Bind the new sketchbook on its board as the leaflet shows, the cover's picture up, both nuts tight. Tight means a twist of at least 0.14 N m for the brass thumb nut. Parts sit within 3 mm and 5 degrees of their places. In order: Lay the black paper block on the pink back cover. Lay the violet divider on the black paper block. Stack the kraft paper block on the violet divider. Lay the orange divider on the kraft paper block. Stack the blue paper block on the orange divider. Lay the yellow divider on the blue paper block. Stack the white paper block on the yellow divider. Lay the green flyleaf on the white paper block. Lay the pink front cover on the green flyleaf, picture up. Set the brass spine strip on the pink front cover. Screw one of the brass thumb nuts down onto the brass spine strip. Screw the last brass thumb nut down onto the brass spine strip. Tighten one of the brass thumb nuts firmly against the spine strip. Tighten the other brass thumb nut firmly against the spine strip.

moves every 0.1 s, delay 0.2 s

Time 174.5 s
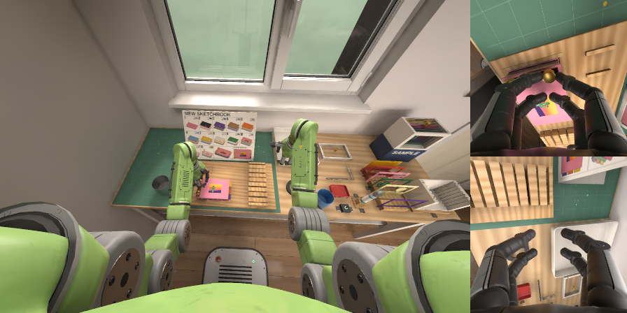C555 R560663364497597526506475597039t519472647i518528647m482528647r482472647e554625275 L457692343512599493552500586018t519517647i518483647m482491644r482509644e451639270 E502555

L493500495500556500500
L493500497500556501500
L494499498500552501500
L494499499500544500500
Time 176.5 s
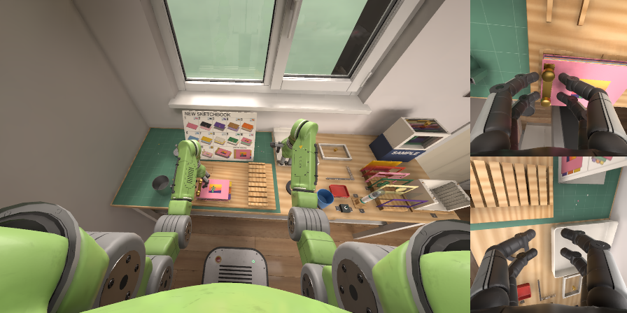C555 R560663364497597526506475597039t519472647i518528647m482528647r482472647e554625275 L454691341501599486599500510030t518523647i518477647m482478646r482522646e452636272 E502555

L505496505500441500500
L504497506501441500500
L503498506501440500500
L501498506500440500500
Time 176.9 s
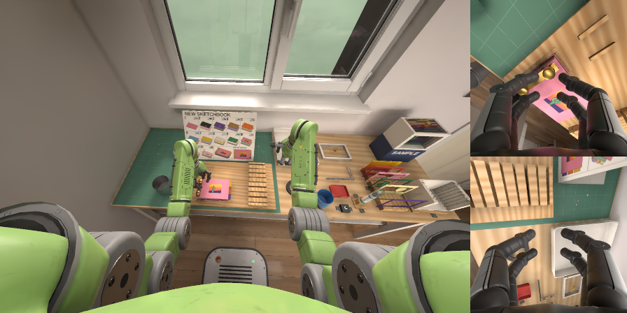C555 R560663364497597526506475597039t519472647i518528647m482528647r482472647e554625275 L457689343512599493551500586030t518523647i518477647m482477646r482523646e451640271 E502555

L499499507500441499500
L498500507500441500500
L497500506500440500500
L496499505500440500500
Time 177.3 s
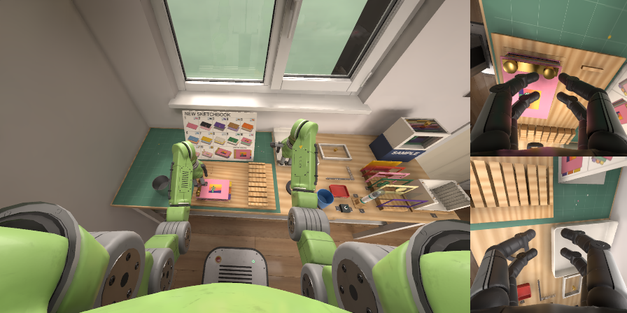C555 R560663364497597526506475597039t519472647i518528647m482528647r482472647e554625275 L457689346513599503480500598030t518523647i518477647m482477646r482523646e451642268 E502555

L494499504501440500500
L493500502501440500500
L492501501500440500500
L492502499500441500500
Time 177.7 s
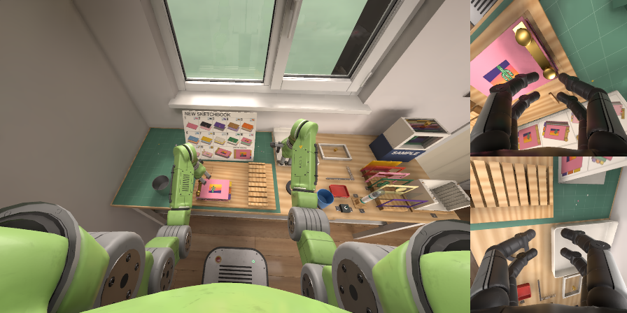C555 R560663364497597526506475597039t519472647i518528647m482528647r482472647e554625275 L455689349505599513409499541030t518523647i518477647m482477646r482523646e452644265 E502555

L492503499500441500500
L493504497500440500500
L494504495500440500500
L495503493501441500500
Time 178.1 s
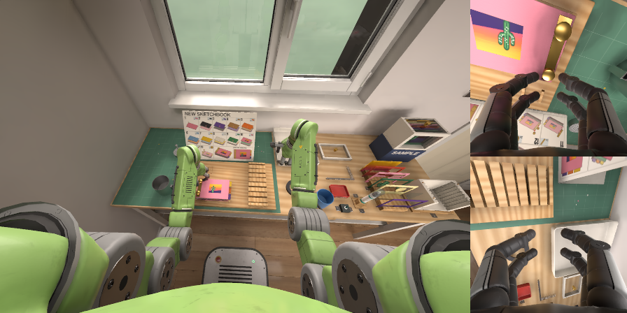C555 R560663364497597526506475597039t519472647i518528647m482528647r482472647e554625275 L451690349494599512408500460030t518523647i518477647m482477646r482523646e452644266 E502555

L495503492501441500500
L497502492500441500500
L499501492500443500500t500496500i500503500m500503500r500497500
L500500493500452500500t500490500i500509500m500509500r500492500
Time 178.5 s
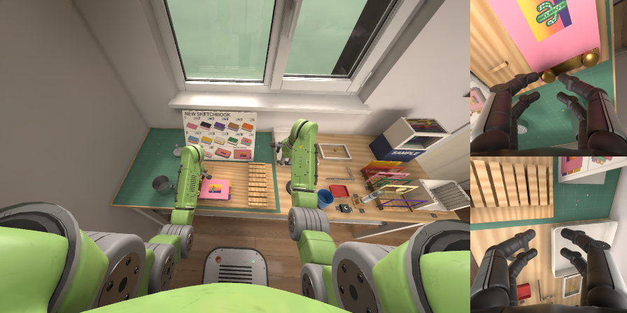C555 R560663364497597526506475597039t519472647i518528647m482528647r482472647e554625275 L449692346487599505469500405030t518523647i518477647m482477646r482523646e453644268 E502555

L500500494500464500500t500494500i500511500m500510500r500490500
L500500496500479500500t500494500i500505500m500505500r500496500
L500500498500491500500t500500499i500500499m500504500r500496500
L500500498500497500500t501492497i500509497m500506498r500494498
